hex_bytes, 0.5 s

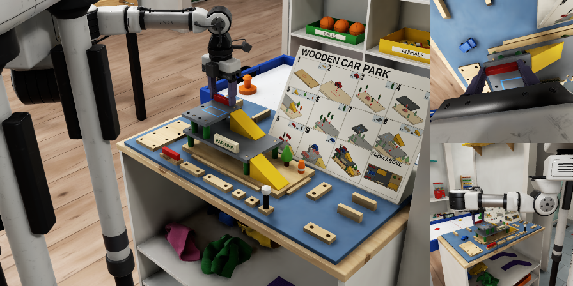R -5 611 1357, 0 100 0, 69 0 -72, 67. Base. Camera 757, -2 49 87, 100 4 0

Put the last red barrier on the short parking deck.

8018017848008008004DA800800800
